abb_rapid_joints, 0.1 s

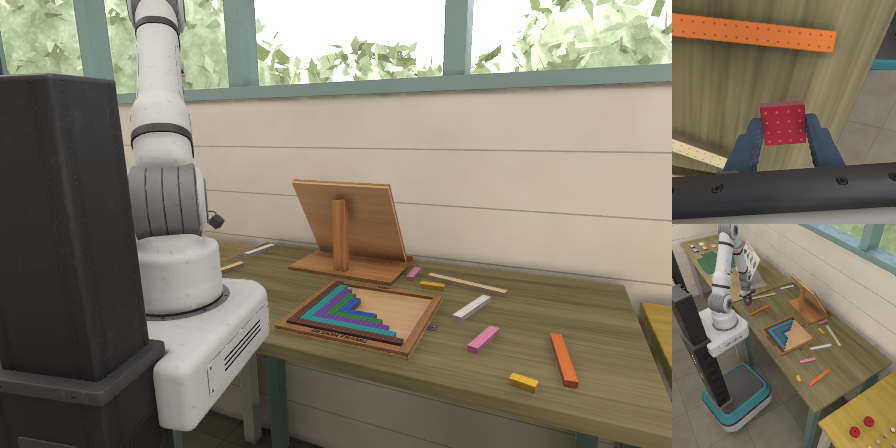R joints -30 30 138 1 12 112, 361 172 66, 0 0 -100, -99 -12 0, 40. Torso joints 565. Base. Camera -539 -412 440, 94 23 -24, 23 -97 -2
MoveAbsJ [-29.6,29.9,138.1,1.1,11.8,111.9], vmax, fine, tool0;
g_MoveTo 40.5;
Set_torso [565.2];
Set_base [0.0,0.0,0.0];

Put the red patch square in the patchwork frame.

MoveAbsJ [-20.7,28.7,140.5,0.8,10.9,105.3], vmax, fine, tool0;
g_MoveTo 30.5;
Set_base [0.1,0.0,0.0];
